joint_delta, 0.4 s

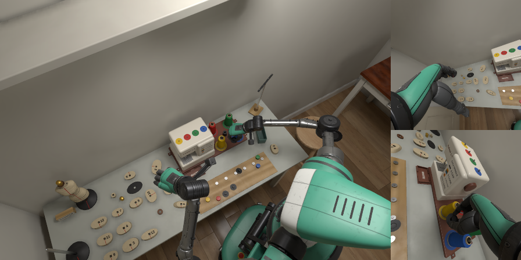R joints 41 72 -49 110 65 -49 11, 489 -277 167, 0 -1 -100, 90 43 -1, 8, tips 16 30 125, 16 62 126, 7 45 62, -10 42 56, -22 42 51. L joints 110 43 -50 94 75 -115 42, 463 205 618, 0 0 -100, -100 0 0, 96, tips 15 12 123, 21 -106 124, 4 -106 125, -13 -107 122, -28 -104 102. Torso joints 297. Base. Camera 218 357 1507, 32 -36 -88, -79 -61 -4

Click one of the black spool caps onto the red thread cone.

R596357514337387389612492t504535484i507464481m500500500r500500500l501499501 B500500500
